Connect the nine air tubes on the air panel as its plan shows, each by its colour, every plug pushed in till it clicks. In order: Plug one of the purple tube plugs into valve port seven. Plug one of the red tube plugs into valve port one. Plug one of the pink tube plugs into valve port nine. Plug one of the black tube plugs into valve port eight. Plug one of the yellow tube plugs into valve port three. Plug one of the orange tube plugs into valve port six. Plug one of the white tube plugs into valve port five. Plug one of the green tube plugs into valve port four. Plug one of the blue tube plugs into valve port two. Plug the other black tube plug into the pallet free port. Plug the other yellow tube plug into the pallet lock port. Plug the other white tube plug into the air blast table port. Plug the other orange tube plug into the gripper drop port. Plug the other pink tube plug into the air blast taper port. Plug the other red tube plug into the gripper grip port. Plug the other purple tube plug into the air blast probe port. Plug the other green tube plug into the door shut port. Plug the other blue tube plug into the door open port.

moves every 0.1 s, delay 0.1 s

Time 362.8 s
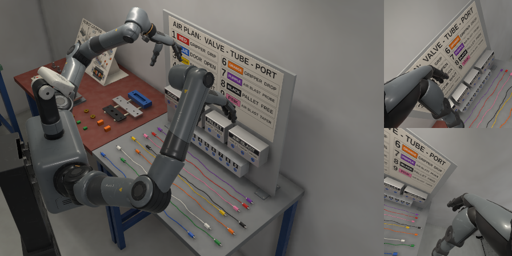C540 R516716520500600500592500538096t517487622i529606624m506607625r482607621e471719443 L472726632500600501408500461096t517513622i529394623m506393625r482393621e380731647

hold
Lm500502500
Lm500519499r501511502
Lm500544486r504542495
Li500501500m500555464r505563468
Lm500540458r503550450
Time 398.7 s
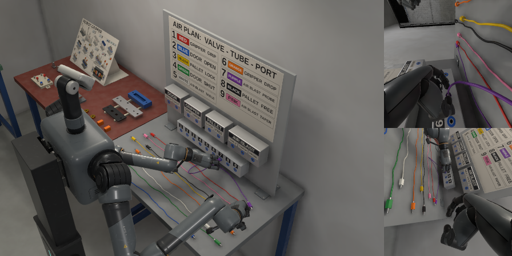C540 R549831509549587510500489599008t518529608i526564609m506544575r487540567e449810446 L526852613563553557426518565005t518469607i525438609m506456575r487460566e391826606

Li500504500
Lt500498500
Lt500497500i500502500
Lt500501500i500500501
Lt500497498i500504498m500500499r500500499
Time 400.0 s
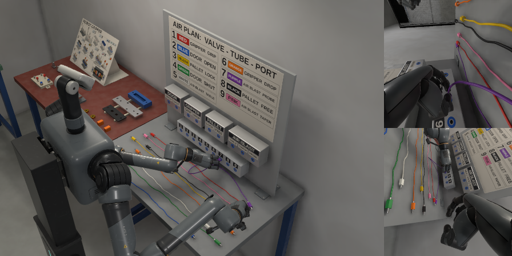C540 R548831509549587510500489599008t518529608i526564609m506544575r487540567e449810446 L526852613563553557426518565000t517464607i525443609m506456575r487460567e391826606

L503500503i500501500
L505500505
L506500507
L507501509
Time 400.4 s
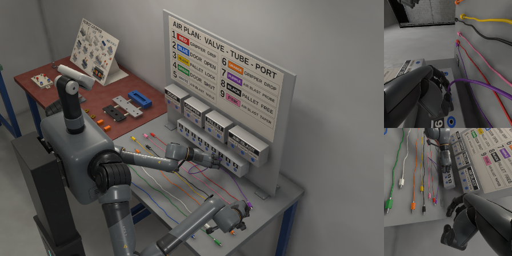C540 R548831509549587510500489599008t518529608i526564609m506544575r487540567e449810446 L527852614563553557426518565000t518463606i525444609m506456575r487460567e392825607

L508502512
L509503513t499502502i500501500
L508503512t499500501i500503499m500500499r500500499
Lt499497500i499505498m500500497r500500497
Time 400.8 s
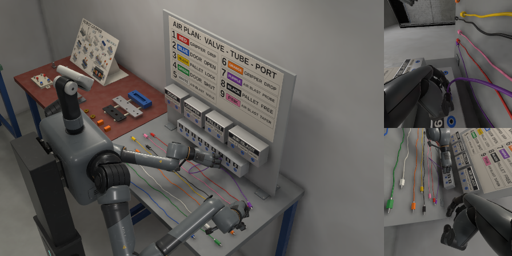C540 R548831509549586510500488599008t518529608i526564609m506544575r487540567e448810446 L529852615563553557426518565000t519464605i525444608m506456575r487460567e394824607

Lt500493498i500508496
Lt500492498i499509496m500500497r500500497
R502501503 L505501510m500500497r500500498
L504501509t500496500i500505498m500500499r500500499
R502501502 L504501507t499503502i500497500m500500503r500500502
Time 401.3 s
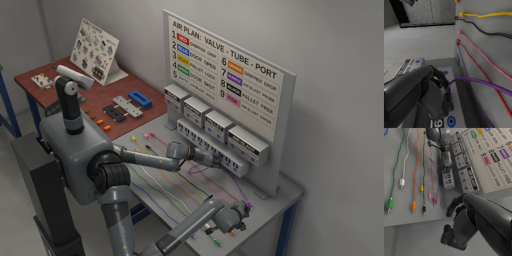C540 R548831509549586510500488599008t518529608i526564609m506544575r487540567e448810446 L529852615563553557427518565000t519463605i525445608m506456571r487460563e394824608

L503500505t499507502i501492501m500500505r500500504
L501498501499499501500t498509503i501491502
L497494497498499502500t498510503i501491502
L492489493496499504500t498505502
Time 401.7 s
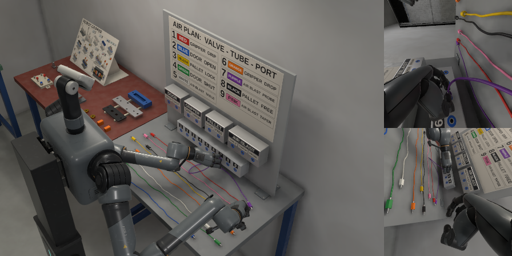C540 R548831509549587510500489599008t518529608i526564609m506544575r487540567e449810446 L529852615563553557426518565003t518468606i525439608m506456575r487460566e394825608

L485482486492497506500t500501500i500499500
L478478483489494509500t500499500i500502500
R499499499 L470479487488490511500
R500500500 L464482497488487510500t500499500
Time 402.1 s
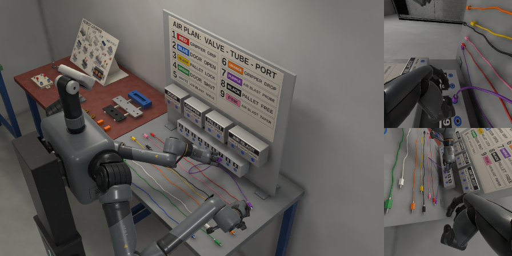C540 R549832510549587510500489599008t518529608i526564609m506544575r487540567e449810446 L522845610555564553421518559010t517472608i526435609m506456575r487460567e391824612

R501502504500502501500 L460487513489484508500
R502504510501504503500 L457493528490483506500
R504509518502509505500 L455496537492483504500
R507515526502514507500 L455497541493483503500
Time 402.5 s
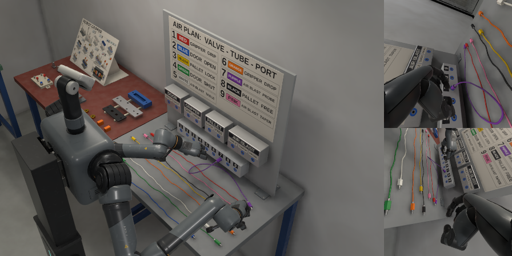C540 R549832511547588509503488599008t518529608i526564609m506544575r487540567e449811447 L505840614536578551409517538008t517471608i525436609m506456575r487460567e382827611

R509519534502519510500 L454498542493483503500
R510522538503521511500 L454498543492483504500
R511523540504522511500 L454498543492482504500
R511522541504522511500 L454499543493482503500
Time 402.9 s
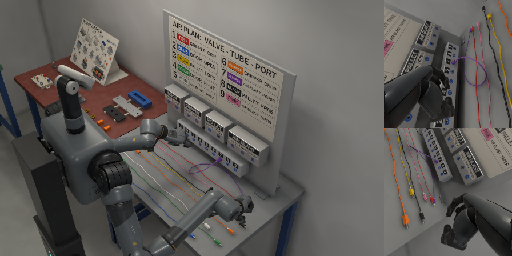C540 R552841524536593501530487594008t518529608i526564609m506544575r487540567e455817457 L484839631520585548402516513008t517471608i525436609m506456575r487460567e368828611

R510522540503522511500 L454498543493483503500
R509522539503521511500 L453498542493483503500
R510522539503521511500 L454500542491482502500
R510522539503522511500 L454503542490480501500
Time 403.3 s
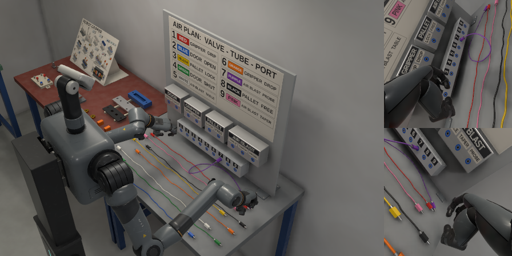C540 R557851540520598498561490579008t518529608i526564609m506544575r487540567e461824476 L464838649505591541402512486008t517471608i525436609m506456575r487460567e357828609

R509521536503520510500 L455505541488479499500
R508519531502517509500 L456507540487478497500
R506514522502513507500 L457508539487478496500
R503508514501508504500 L458508537487478496500
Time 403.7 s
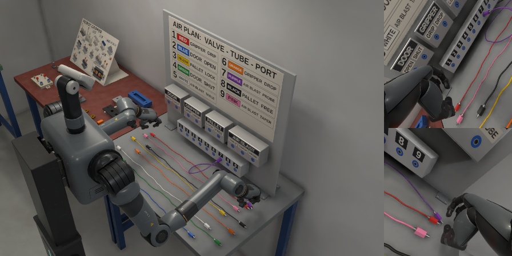C540 R561860555503600498582498557008t518529608i526564609m506544575r487540567e466826494 L444840666497597524411509455008t517471608i525436609m506456575r487460567e350827606

R501504506 L460508535487479497500
R500501502500501500500 L464508531489481497500
L474505523492486498500
L485503513496492499500
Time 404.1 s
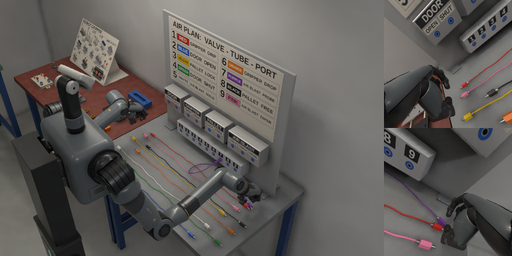C540 R562862559500600499586501550008t518529608i526564609m506544575r487540567e467826499 L427844680499600504429502429008t517471608i525436609m506456575r487460567e349828604

L494501506499496499500
L498500502500499500500
hold
hold
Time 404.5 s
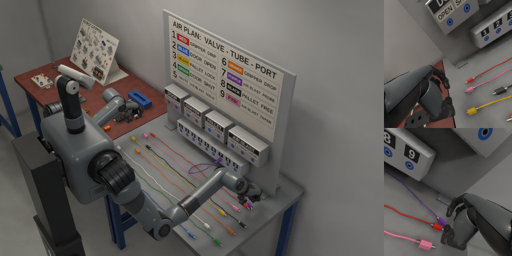C540 R562862559500600499586501550008t518529608i526564609m506544575r487540567e467826499 L423845684500600500435500424008t517471608i525436609m506456575r487460567e349828605

R498503502500501500500t500502500i500498500
R495508504501502500500t500502499i500498499m500500499r500500499
R491513507501503500500t500501500i500499500m500501500r500500499
R489517509500503500500t500501499i500499499m500500499e492504501
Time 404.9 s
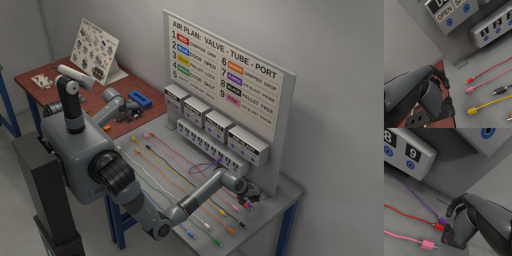C540 R561863560500600500587500549006t518530608i525563609m506544575r487540567e466826500 L423845684500600500435500424008t517471608i525436609m506456575r487460567e349828605

R492518508500502499500t500503499i500497499m500500497r500500498e497502496
R496516504t499500500i500500501m500500501r500500501e499501495
R498514501t500501500i500499500m500500501r500500501
R499512500t500499501i500501501
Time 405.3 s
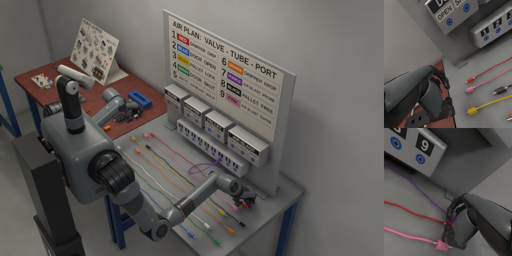C540 R557871563500600500589500546004t517532607i525561608m506544573r487540565e464827499 L423845684500600500435500424008t517471608i525436609m506456575r487460567e349828605

R499511500t500498501
R498511499
hold
Ri500502501
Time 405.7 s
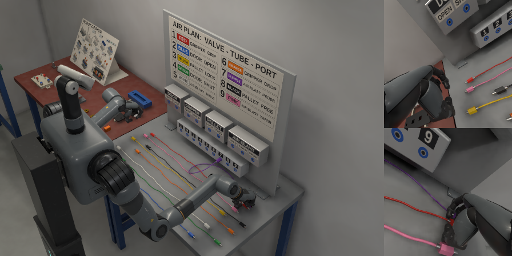C540 R557874563501600500589499546004t517532607i525561608m506544575r487540566e463827499 L423845684500600500435500424008t517471608i525436609m506456575r487460567e349828605

hold
Rt500498501
R500504500t500495501i501505501
R500501500t500493502i501506501
R500498499500500500500m500500501
